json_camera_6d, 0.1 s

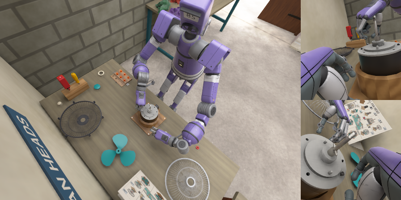R -78 54 1002, -29 59 75, 12 80 -59, 11, tips 18 27 107, 18 64 108, 7 43 74, -10 40 66. L 44 211 987, -32 -4 95, 86 41 31, 46, tips 15 -16 124, 24 -77 126, 6 -77 126, -10 -40 66. Base. Camera 1040, 8 -50 -86
{"right": {"position": [-0.078, 0.054, 1.002], "rotation": [0.950, 0.081, 0.303, 0.119, 0.801, -0.587], "gripper": 0.011, "thumb": [0.018, 0.027, 0.107], "index": [0.018, 0.064, 0.108], "middle": [0.007, 0.043, 0.074], "ring": [-0.010, 0.040, 0.066]}, "left": {"position": [0.044, 0.211, 0.987], "rotation": [0.397, -0.912, 0.098, 0.860, 0.408, 0.306], "gripper": 0.046, "thumb": [0.015, -0.016, 0.124], "index": [0.024, -0.077, 0.126], "middle": [0.006, -0.077, 0.126], "ring": [-0.010, -0.040, 0.066]}, "base": [0.000, 0.000, 0.000]}

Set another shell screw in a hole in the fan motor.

{"right": {"position": [-0.114, 0.021, 1.037], "rotation": [0.925, -0.055, 0.376, 0.273, 0.785, -0.556], "gripper": 0.009, "thumb": [0.018, 0.029, 0.107], "index": [0.018, 0.064, 0.108], "middle": [0.007, 0.043, 0.074], "ring": [-0.010, 0.040, 0.066]}, "left": {"position": [0.043, 0.211, 0.987], "rotation": [0.397, -0.912, 0.098, 0.861, 0.408, 0.305], "gripper": 0.046, "thumb": [0.015, -0.016, 0.124], "index": [0.024, -0.077, 0.126], "middle": [0.006, -0.077, 0.126], "ring": [-0.010, -0.040, 0.065]}, "base": [0.000, 0.000, 0.000]}
